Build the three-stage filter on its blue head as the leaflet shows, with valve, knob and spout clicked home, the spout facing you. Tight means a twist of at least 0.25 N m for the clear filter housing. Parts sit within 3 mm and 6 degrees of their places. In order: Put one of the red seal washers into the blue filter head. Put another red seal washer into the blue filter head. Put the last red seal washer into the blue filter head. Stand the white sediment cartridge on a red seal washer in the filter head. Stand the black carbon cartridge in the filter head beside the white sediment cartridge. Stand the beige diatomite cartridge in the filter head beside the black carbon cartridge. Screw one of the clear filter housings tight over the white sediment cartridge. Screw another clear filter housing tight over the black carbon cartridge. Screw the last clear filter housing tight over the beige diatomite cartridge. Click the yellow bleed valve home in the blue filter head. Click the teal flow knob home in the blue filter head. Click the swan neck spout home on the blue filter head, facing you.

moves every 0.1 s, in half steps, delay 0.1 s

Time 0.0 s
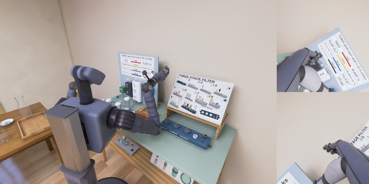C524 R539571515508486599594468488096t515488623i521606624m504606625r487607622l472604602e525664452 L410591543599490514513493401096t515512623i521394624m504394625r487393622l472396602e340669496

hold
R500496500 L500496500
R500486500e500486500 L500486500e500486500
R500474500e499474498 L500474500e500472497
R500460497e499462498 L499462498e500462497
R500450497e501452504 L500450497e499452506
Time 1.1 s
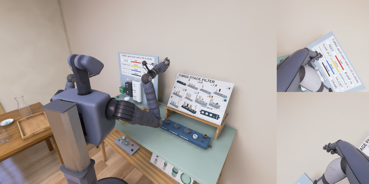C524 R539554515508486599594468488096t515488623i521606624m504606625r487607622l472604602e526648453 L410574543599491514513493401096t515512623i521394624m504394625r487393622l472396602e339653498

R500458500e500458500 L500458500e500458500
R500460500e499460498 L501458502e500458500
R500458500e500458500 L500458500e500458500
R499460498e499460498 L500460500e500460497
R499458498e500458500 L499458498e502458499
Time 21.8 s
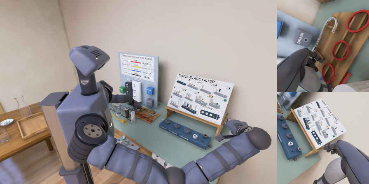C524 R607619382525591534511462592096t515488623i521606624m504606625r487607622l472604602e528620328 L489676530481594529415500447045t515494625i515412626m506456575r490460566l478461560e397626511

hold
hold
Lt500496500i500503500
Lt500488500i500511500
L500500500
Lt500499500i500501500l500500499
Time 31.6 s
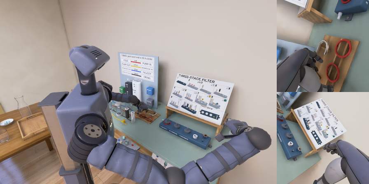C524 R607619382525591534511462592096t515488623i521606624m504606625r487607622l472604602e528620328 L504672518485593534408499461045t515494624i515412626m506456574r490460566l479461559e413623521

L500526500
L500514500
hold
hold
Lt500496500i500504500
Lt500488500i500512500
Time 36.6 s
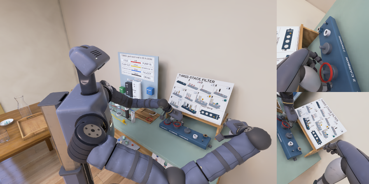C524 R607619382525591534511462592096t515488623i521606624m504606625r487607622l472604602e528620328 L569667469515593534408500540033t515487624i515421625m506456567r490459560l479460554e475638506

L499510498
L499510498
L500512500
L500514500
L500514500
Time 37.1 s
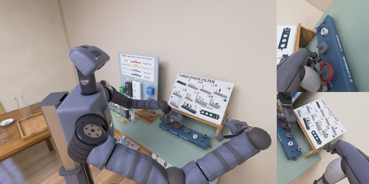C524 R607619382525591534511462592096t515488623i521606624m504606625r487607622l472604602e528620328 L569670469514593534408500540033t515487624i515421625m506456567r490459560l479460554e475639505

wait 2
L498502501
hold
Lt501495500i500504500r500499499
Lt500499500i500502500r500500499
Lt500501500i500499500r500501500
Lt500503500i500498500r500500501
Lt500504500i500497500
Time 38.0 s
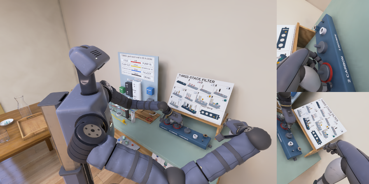C524 R607619382525591534511462592096t515488623i521606624m504606625r487607622l472604602e528620328 L569672469515593534408500540034t515487624i515420625m506456567r490459559l479460554e474640505

Lt500505500i500495500
Li500495500m500500503r500500502l500500502
Lt500504500i500495500m500501505r500502503l500501504
Lt501502500i501496500m500500506r500501505
Lm500501504r500501503l501501503
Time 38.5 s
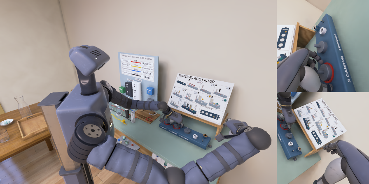C524 R607619382525591534511462592096t515488623i521606624m504606625r487607622l472604602e528620328 L569672469515593534408500540042t514492624i515415625m506456569r490459562l478460556e474640505

Lt500499500i500500501m500500503r500500502l500500502
Lt500499500i500501500m500500504r500500501
Ll500500501
Li500501500m500499505r500500501
hold
L501502502m500499505
L501486502m499498505
L499466506
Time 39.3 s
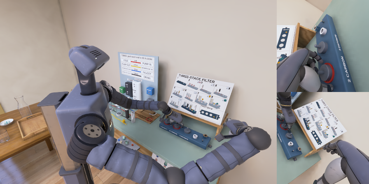C524 R607619382525591534511462592096t515488623i521606624m504606625r487607622l472604602e528620328 L569671469515593534408500540042t515493624i515414626m507457573r490460566l478461560e474639505

L494440518500496500500m500499500
L483424533500494500500t500502500i500499500m500501498
L466436552500490500500m500501497
L450460571500488500500m500501498
L437490581500482500500
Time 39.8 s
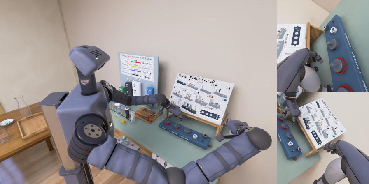C524 R607619382525591534511462592096t515488623i521606624m504606625r487607622l472604602e528620328 L565657476513593535407500536044t515494624i515413626m506456575r490460566l478461560e473634511

L429508580501478502500
L421520571501474502500
L415524561500472500500
L408526549500470500500
L403526540501470502500
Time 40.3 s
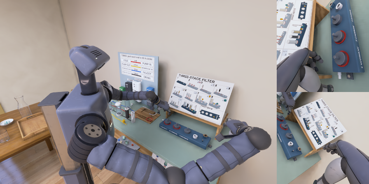C524 R607619382525591534511462592096t515488623i521606624m504606625r487607622l472604602e528620328 L546659495506593537401500516045t515494624i515413626m506457574r490460566l478461560e452627523

L401528531501470502500e425446529
L406528524501472502500
L426524515501478502500
L454520507501484502500
L478512502
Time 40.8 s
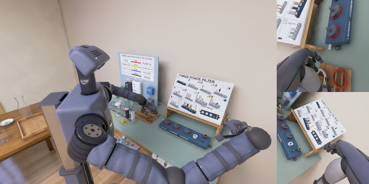C524 R607619382525591534511462592096t515488623i521606624m504606625r487607622l472604602e528619328 L521666503497593537400500491045t515494624i515413626m506457574r490460566l478461560e433614530

L493506501
L500502500500500500500
L500500500
hold
L500502500
L500512500
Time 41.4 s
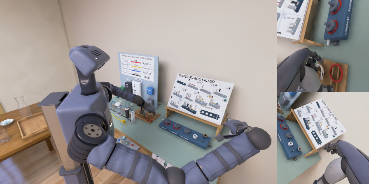C524 R607619382525591534511462592096t515488623i521606624m504606625r487607622l472604602e528620328 L518667503495593538401500488045t515494624i515413626m506457574r490460566l478461560e432613530

L499524498
L497536500
L498542501
L500536500
L500526500
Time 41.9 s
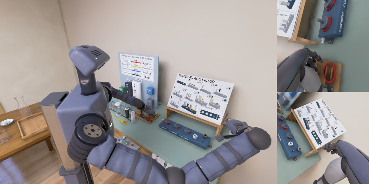C524 R607619382525591534511462592096t515488623i521606624m504606625r487607622l472604602e528620328 L518675503495593538401500488045t515494624i515413626m506457574r490460566l478461560e431618528

L499514498
hold
L500500500
Lt500496500i500503500
Lt500489500i500510500
Lt500489500i500511500
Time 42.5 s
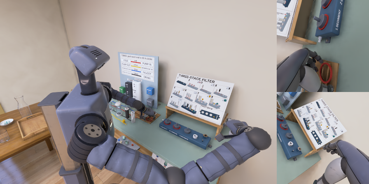C524 R607619382525591534511462592096t515488623i521606624m504606625r487607622l472604602e528620328 L518678503495593538401500488042t515493624i515414626m506457574r490460566l478461560e430620527

Lt500499500i500500499
Lt500498500i500502500m500500498r500499498l501500498
Lm500500497r500500497
Lt500495500i500506500m500500497l501500497
Lt500494499i500506499m500500497r500500497
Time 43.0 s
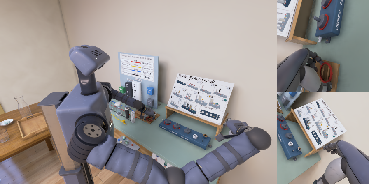C524 R607619382525591534511462592096t515488623i521606624m504606625r487607622l472604602e528620328 L518678503495593538401500488034t515487625i515419626m506457572r490460564l479461558e430620527

Lm500500497r500500497l500500498
Lt500494499i500506499m500500497l500500498
Li501506500m500500497r500499498l500499498
L500498500l500499498
L502486499500502500500
L506468498500504500500m500499499r500499499
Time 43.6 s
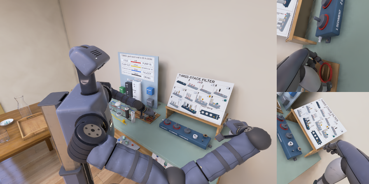C524 R607619382525591534511462592096t515488623i521606624m504606625r487607622l472604602e528620328 L518678503495593538401500488033t515486624i515420625m506456567r490459560l479460554e430620527

L523444494500506500500
L541428487500508500500
L563428479500510500500
L579438470500512500500
L590450464500514500500
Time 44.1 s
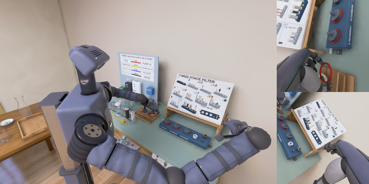C524 R607619382525591534511462592096t515488623i521606624m504606625r487607622l472604602e528620328 L529662500498593538400500495033t515486624i515420626m506456566r490459559l479460554e437620528

L593460459500514500500
L594470450500514500500
L593476446500516500500
L591484440499516498500
L587492435500514497500
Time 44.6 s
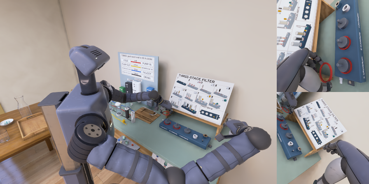C524 R607619382525591534511462592096t515488623i521606624m504606625r487607622l472604602e528620328 L554653487502593538400499509033t515486624i515420626m506456566r490459559l479460554e463632517

L583500431500514497500
L581506425500514500500
L575512422500512500500
L570518418499510498500
L561524423500508497500
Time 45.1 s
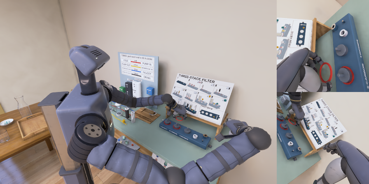C524 R607619382525591534511462592096t515488623i521606624m504606625r487607622l472604602e528620328 L575655468507593537402499520033t515486624i515420626m506456566r490459559l479460554e485635501

L552528431500508497500
L533532452
L518534475499502498500
L506536492
L500532500
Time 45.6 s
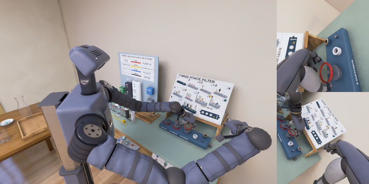C524 R607619382525591534511462592096t515488623i521606624m504606625r487607622l472604602e528620328 L586663455509592537403499525033t515486624i515420626m506456566r490459559l479460554e494637488

L497520500
hold
hold
hold
L498506501t501494500
L498512501497500500500
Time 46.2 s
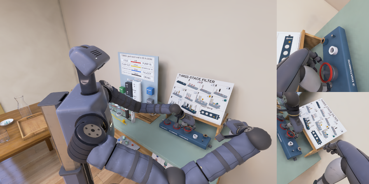C524 R607619382525591534511462592096t515488623i521606624m504606625r487607622l472604602e528620328 L585666454509593537403500525033t515486624i515420626m506456566r490459559l479460554e493638487

L498514501
L498510501
L500510500
L500512500
L500514500
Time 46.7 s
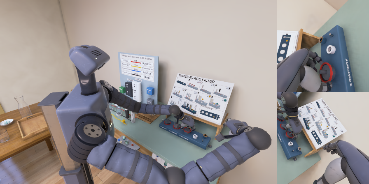C524 R607619382525591534511462592096t515488623i521606624m504606625r487607622l472604602e528620328 L585669455509593536403500525033t515486624i515420626m506456566r490459559l479460554e492639487

L500514500
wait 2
L500502500
hold
Lt501496500i500504500
Lt500499500i500501500
Lt500501500i500499500
Lt500502500i500498500
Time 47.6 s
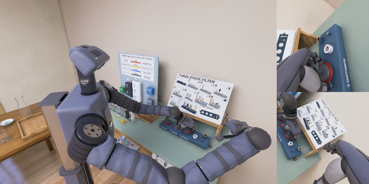C524 R607619382525591534511462592096t515488623i521606624m504606625r487607622l472604602e528620328 L585672455509593536403500525034t515487624i515419626m506456566r490459559l479460554e491640487

Lt500504500i500497500
Lt500505500i500496500
Lt500505500i500495500m500501503r500500502l500500502
Lt501504500m500501505r500501505
L500500500t501503500i500496500m500500506
L500492500m500500505r500501504l500500502
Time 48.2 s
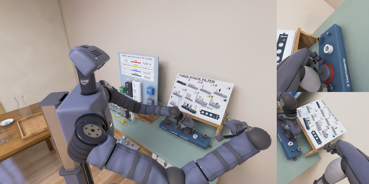C524 R607619382525591534511462592096t515488623i521606624m504606625r487607622l472604602e528620328 L585672455509593536403500525042t514492624i515414626m506456569r490459561l478460555e491640487

L500480500t501500500i500500499m500500503
L501462502t500499500i500502500m500500502r500500502l500500502e513482510
L501450502
L500454500l501501502
L498468501t500499500
